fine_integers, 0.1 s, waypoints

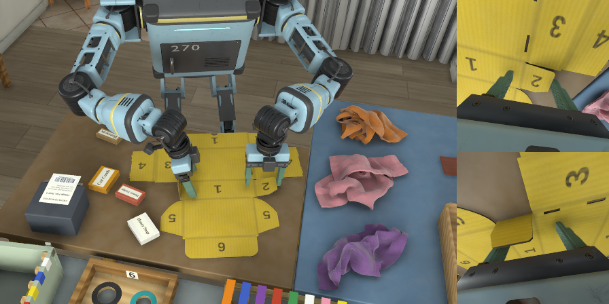R 575 -65 17, 2 25 -97, -100 7 0, 90. L 605 133 25, 5 -4 -100, 5 100 -4, 77. Camera 1501 -100 1033, -71 10 -70, 12 99 2
57513,-6451,1695,-20088,21538,2567,8966,60501,13329,2540,733,30917,-659,7713

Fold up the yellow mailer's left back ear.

57448,-6276,1132,-20071,21539,2671,8978,60255,11339,5540,867,30819,-798,7576
